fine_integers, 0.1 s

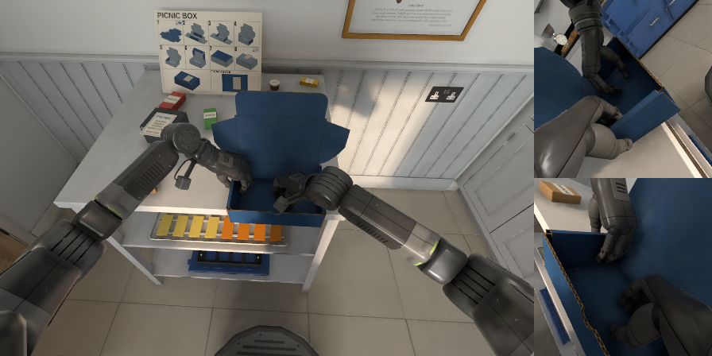R 467 -21 879, 3 12 -99, 86 50 9, 29, tips 15 25 124, 21 69 125, 4 69 125, -12 69 122, -27 72 109. L 498 115 894, 15 0 -99, -1 100 0, 14, tips 13 -36 126, 22 -65 127, 5 -65 128, -13 -64 124, -29 -60 110. Base. Head 3 51. Camera 64 4 1476, 63 3 -78, 5 -100 0
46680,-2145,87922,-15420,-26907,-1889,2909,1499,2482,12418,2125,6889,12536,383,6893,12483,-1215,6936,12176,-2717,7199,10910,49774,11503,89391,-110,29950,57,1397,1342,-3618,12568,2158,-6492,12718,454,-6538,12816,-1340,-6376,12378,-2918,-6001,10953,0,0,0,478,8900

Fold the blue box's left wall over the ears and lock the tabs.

46618,-2366,86714,-15436,-26945,-1887,3091,1382,2306,12458,2117,6842,12555,380,6904,12485,-1213,6941,12173,-2725,7213,10911,49966,11519,89360,-239,29771,77,52,1542,-4918,12168,2058,-5392,12418,454,-5638,12416,-1239,-5676,12078,-2718,-5801,10953,16,-13,-1,473,8897
